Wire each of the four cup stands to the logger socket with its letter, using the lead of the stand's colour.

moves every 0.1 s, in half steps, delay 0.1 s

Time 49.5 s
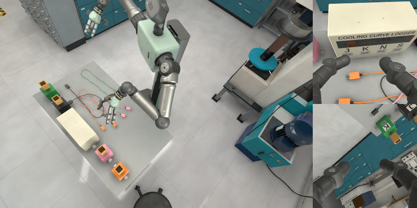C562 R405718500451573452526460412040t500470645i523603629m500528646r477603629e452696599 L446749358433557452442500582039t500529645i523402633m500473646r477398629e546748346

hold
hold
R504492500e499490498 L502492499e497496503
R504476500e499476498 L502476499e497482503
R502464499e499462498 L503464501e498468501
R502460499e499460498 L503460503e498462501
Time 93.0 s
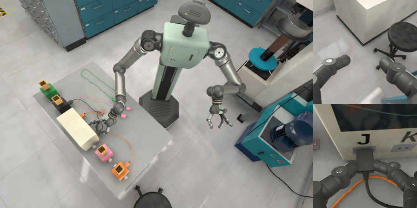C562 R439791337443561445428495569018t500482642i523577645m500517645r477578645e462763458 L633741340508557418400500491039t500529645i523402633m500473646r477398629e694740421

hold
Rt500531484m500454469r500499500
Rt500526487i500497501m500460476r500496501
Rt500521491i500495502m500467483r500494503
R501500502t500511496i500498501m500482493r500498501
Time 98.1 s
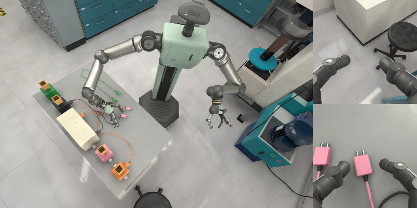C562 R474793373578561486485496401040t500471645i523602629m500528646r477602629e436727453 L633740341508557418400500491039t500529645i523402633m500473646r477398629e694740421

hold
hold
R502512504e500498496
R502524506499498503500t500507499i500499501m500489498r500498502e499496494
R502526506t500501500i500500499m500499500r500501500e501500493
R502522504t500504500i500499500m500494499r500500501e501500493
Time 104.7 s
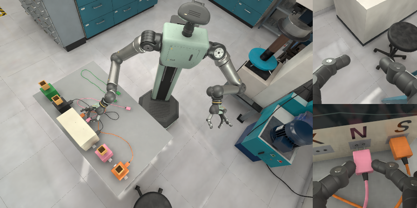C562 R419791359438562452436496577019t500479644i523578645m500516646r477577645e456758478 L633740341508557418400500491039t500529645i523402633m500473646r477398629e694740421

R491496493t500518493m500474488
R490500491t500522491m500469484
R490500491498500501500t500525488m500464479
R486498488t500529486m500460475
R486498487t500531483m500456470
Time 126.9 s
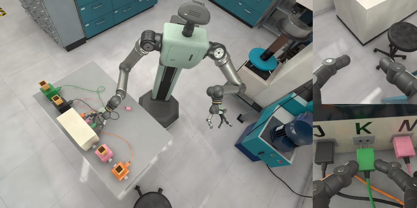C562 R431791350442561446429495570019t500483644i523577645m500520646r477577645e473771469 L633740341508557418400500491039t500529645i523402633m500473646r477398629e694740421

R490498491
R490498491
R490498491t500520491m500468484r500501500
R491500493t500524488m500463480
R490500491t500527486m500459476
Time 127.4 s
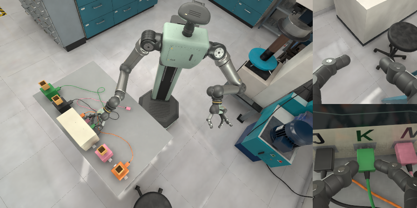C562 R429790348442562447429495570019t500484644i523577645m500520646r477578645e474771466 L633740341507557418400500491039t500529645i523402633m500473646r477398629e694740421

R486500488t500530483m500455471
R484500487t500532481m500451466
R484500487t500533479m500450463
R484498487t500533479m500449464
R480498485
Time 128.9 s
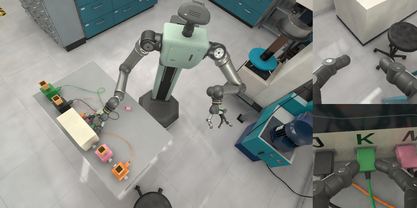C562 R428791347442561446429495571018t500484643i523576646m500520646r477576646e473771466 L633740341508557418400500491039t500529645i523402633m500473646r477398629e694740421

R499498498500502500500t500501499i500514493m500489496r500517491
R500498500t500490501i500524485m500503500
R501498502t500489501i500520487m500505500r500516490
R505498507t500489502m500506501r500512491
R512496512500498500500t500494501i500507494r500510492
R520492522498492501500t500498500m500501500
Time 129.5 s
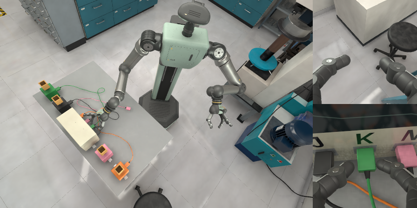C562 R429791348442561447430495571034t500474645i523600631m500525647r477599633e473771467 L633740341508557418400500491039t500529645i523402633m500473646r477398629e694740421

R529488531498484501500t500499500i500502498m500501500
R529488533496474502500t500498500m500502500e552522554
R527490532494466502500e569526553
R524494531494464502500e566520543
R524494531494462502500e545510535
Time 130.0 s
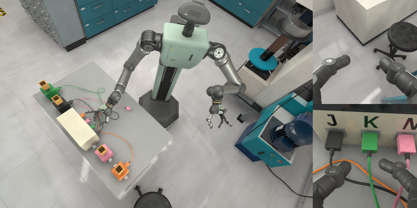C562 R435788354452559435418495557038t500472645i523603629m500527647r477603629e483775478 L633740341508557418400500491039t500529645i523402633m500473646r477398629e694740421

R526494530494462502500e519500533
R528498529496462502500e493492534
R527498528496462500500
R525496528496462500500
R527496528497462499500
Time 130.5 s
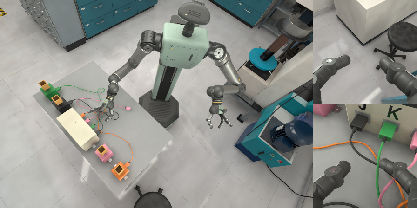C562 R444787363479555419403494522039t500471645i523603629m500528647r477603629e486773490 L633740341508557418400500491039t500529645i523402633m500473646r477398629e694740421

R529498527497462499500
R529498527497460499500
R528498525497460499500
R528498525499462498500
R528498525500462500500
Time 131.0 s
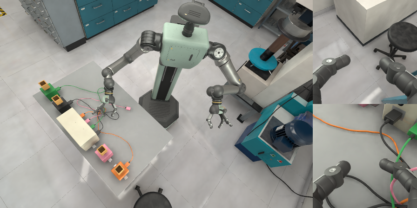C562 R453787370510553416401495485039t500471645i523603629m500528647r477603629e475767496 L633740341508557418400500491039t500529645i523402633m500473646r477398629e694740421

R529498522500462500500
R530500524500462500500
R530500524502462499500
R530500524502462499500e442458497
R529500522502462499500e436448499
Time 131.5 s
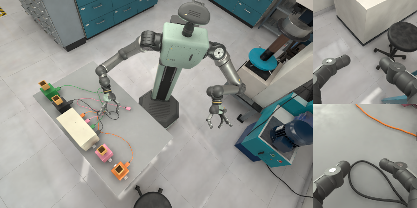C562 R461787376536553423411495455039t500471645i523603629m500528647r477603629e466761496 L633740341508557418400500491039t500529645i523402633m500473646r477398629e694740421

R531500522503462501500e434442493
R531500522503462503500e438440487
R532502523503462503500e445446478
R531502522503462501500e445442474
R531502522503462503500e447442468
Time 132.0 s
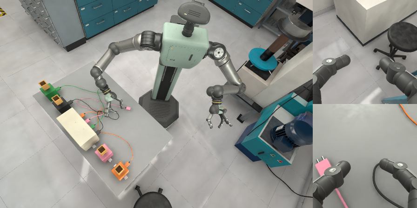C562 R470788382560556442433495426039t500471645i523603629m500528647r477603629e449746494 L633740341508557418400500491039t500529645i523402633m500473646r477398629e694740421

R533504521502462506500e457452462
R533504521502464504500e460450456
R533506521503464503500e457438451
R530510520502464506500e464446446
R524516516502470506500
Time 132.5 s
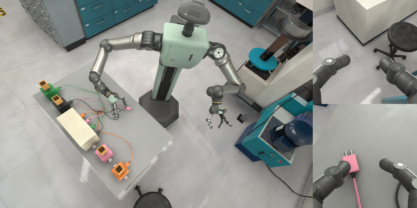C562 R479790388574559468463496407039t500471645i523603629m500528647r477603629e437731484 L633740341508557418400500491039t500529645i523402633m500473646r477398629e694740421

R516520513502478504500
R510512509501488502500
hold
R502498504
hold
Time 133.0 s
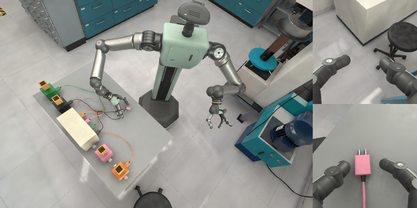C562 R482794391576562482480496402039t500471645i523603629m500528647r477603629e434726475 L633740341508557418400500491039t500529645i523402633m500473646r477398629e694740421

hold
hold
R503498501
hold
R503498503
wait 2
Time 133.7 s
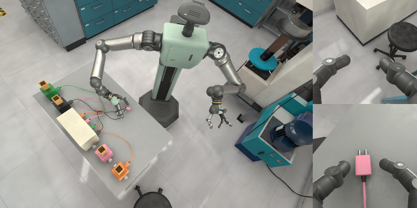C562 R483794391576562482480496402039t500471645i523603629m500528647r477603629e434726476 L633740341508557418400500491039t500529645i523402633m500473646r477398629e694740421

hold
R503512503t500502499m500497499
R503526503498498501500t500508498i500497503m500488497r500498502
R502530506t500502499i500500501m500497499r500499500
R502524504t500509498i500497503m500487497r500498502
R503516503t500499501i500501499m500502501r500501499
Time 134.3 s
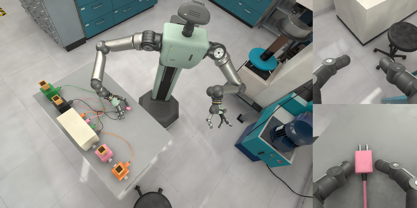C562 R483799391577561482480495402028t500475644i523601630m500520645r477601631e434728474 L633740341508557418400500491039t500529645i523402633m500473646r477398629e694740421

R502510504500500500500t500502501m500499501
R501510502t500505501m500500502
Rt500508501
Rt500508501m500496501
Rt500504500m500495500
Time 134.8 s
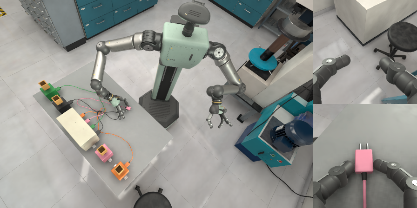C562 R483799392577561482481496402023t500478645i523601631m500519647r477602630e434728474 L633740341508557418400500491039t500529645i523402633m500473646r477398629e694740421

Rt500510496i500500499m500483493r500499500
Rt500524489i500498502m500464479r500497502
R502506499t500536479i500495504m500451462r500494505
R501482502500508500500i500494505r500492506
R502454504498514496500t500536480i500493505r500492507
R504438500498522494500i500493505m500452463r500494504
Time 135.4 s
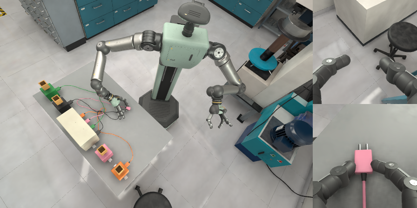C562 R483797391577561479477496403018t500480644i523595636m500515645r477593637e435727479 L633741340508557418400500491039t500529645i523402633m500473646r477398629e694740421

R507438497498532494500t500530485i500494504m500457471r500497502
R508444488498536494500t500525489i500493504m500463478r500495503
R506450478498536494500t500519493i500493504m500470485r500493504
R505458467498538494500t500516494i500494504m500475488r500495503
R507466460496538495500i500495503r500497502
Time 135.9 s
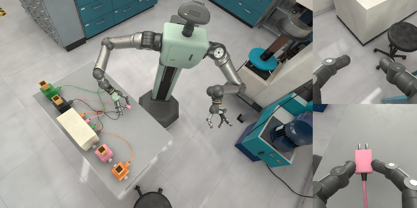C562 R484783388571557458451496413019t500479644i523586642m500515646r477586641e441734492 L633740341508557418400500491039t500529645i523402633m500473646r477398629e694740421

R509472455497536497500i500498501r500498501
R512478451497536497500i500502498r500499500
R511486450497536497500i500502499r500501499
R511492450497538497500t500519493i500499500m500472486r500499500
R511494450497538499500r500498501
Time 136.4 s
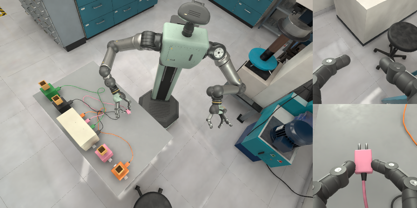C562 R485776374554554435424496435019t500479644i523584643m500516646r477583643e449745495 L633740341508557418400500491039t500529645i523402633m500473646r477398629e694740421

R513498449498538501500i500499500r500497501
R510500448498536501500t500522491i500498501m500467482r500497501
R508502449498536501500t500526488i500497501m500463477
R507504449498538501500t500529485m500459472r500498501
R504506448500538500500t500532483m500455468
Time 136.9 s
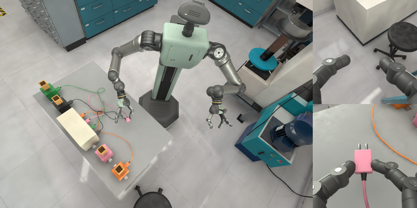C562 R487776359528552419406496465019t500479644i523580644m500515646r477579644e457756490 L633740341508557418400500491039t500529645i523402633m500473646r477398629e694740421

R501506447501536502500t500535480i500499500m500452462
R499508448501536502500
R496510450503538501500r500499500e553542451
R494512450503538501500t500534481e547532447
R491512449503536501500e532522443
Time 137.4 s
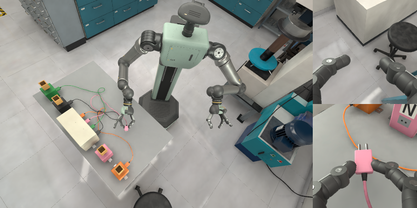C562 R486779342495553415400496504018t500480644i523578645m500515645r477578645e473771475 L633740341508557418400500491039t500529645i523402633m500473646r477398629e694740421

R486514452504536500500e509506431
R482516453504538500500
R478516455504538500500
R473518457504538500500
R469516459504538498500t500532483i500499501m500453465
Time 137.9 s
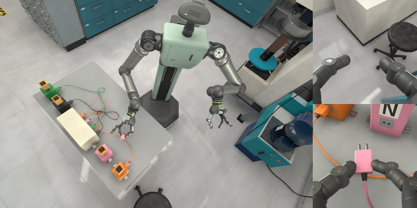C562 R481783328468557425407496537018t500480644i523578645m500515645r477577645e471768452 L633740341508557418400500491039t500529645i523402633m500473646r477398629e694740421

R467516460504538498500
R469516463504536498500t500534481m500451462
R471514469502530499500t500531484m500454467
R478512475501520497500t500534481m500451462
R487506486502510499500t500532483m500453465
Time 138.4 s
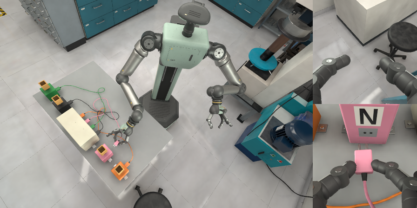C562 R473789318447560440423496564018t500480644i523577646m500515646r477577645e473761431 L633740341508557418400500491039t500529645i523402633m500473646r477398629e694740421

Rt500527487i500497501m500459473r500497501
Rt500521491i500495502m500466480r500494503
Rt500515495m500473487r500495502
Ri500499500m500474487r500499501
Ri500502499r500503499
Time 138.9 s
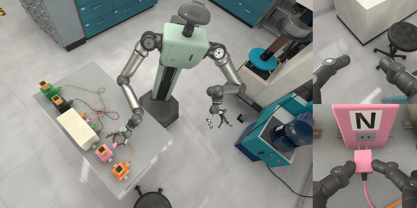C562 R472789316446561442425496566019t500480644i523573647m500516646r477573647e473761430 L633740341508557418400500491039t500529645i523402633m500473646r477398629e694740421

R499498503
Rt500517494i500504499r500503499
R499498503
hold
hold
